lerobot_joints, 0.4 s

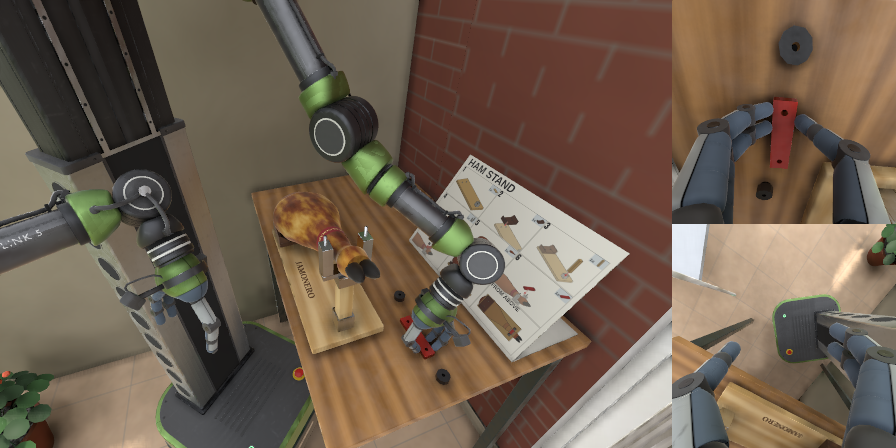R joints -76 -43 131 -39 -90 -105, 169 -157 164, -5 -19 -98, -100 4 4, 98, tips 0 -58 145, 12 57 147, -12 57 147. L joints -7 28 37 32 -90 49, 536 107 20, 0 0 -100, -66 -75 0, 24, tips 0 21 146, 12 -20 147, -12 -20 147. Torso joints 750. Base. Camera 552 -328 646, -37 70 -61, 88 47 0
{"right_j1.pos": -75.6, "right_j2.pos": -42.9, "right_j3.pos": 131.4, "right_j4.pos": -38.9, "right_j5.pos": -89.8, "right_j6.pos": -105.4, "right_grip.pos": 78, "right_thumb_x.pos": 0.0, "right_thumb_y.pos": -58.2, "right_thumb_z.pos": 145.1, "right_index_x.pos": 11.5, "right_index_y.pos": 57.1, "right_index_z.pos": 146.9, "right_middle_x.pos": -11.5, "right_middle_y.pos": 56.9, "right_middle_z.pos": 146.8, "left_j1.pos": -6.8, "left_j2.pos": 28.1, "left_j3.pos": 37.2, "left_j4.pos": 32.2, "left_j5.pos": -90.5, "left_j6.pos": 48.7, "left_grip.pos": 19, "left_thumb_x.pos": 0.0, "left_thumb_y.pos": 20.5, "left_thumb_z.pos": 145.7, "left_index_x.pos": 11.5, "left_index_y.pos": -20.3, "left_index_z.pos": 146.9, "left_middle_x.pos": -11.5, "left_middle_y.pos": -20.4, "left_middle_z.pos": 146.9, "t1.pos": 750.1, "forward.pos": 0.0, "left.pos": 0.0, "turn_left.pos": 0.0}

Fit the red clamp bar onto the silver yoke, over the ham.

{"right_j1.pos": -75.5, "right_j2.pos": -42.9, "right_j3.pos": 131.4, "right_j4.pos": -38.9, "right_j5.pos": -89.8, "right_j6.pos": -105.5, "right_grip.pos": 78, "right_thumb_x.pos": 0.0, "right_thumb_y.pos": -58.7, "right_thumb_z.pos": 145.2, "right_index_x.pos": 11.5, "right_index_y.pos": 57.4, "right_index_z.pos": 146.8, "right_middle_x.pos": -11.5, "right_middle_y.pos": 56.8, "right_middle_z.pos": 146.1, "left_j1.pos": -6.8, "left_j2.pos": 28.6, "left_j3.pos": 35.7, "left_j4.pos": 32.2, "left_j5.pos": -89.5, "left_j6.pos": 48.1, "left_grip.pos": 4, "left_thumb_x.pos": 0.0, "left_thumb_y.pos": -9.2, "left_thumb_z.pos": 130.9, "left_index_x.pos": 11.5, "left_index_y.pos": 3.5, "left_index_z.pos": 137.3, "left_middle_x.pos": -11.5, "left_middle_y.pos": 3.3, "left_middle_z.pos": 137.1, "t1.pos": 750.1, "forward.pos": 0.0, "left.pos": -0.1, "turn_left.pos": 0.0}
